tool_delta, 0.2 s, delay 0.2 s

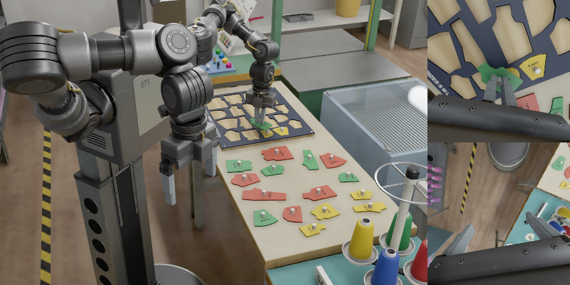R -54 599 790, 0 100 0, 65 0 76, 110. L 168 967 1684, 0 100 0, 92 0 -40, 11. Base. Camera 1033, -1 54 84, 100 1 0

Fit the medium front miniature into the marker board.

R500500500 L568420500500500529489 B500500500
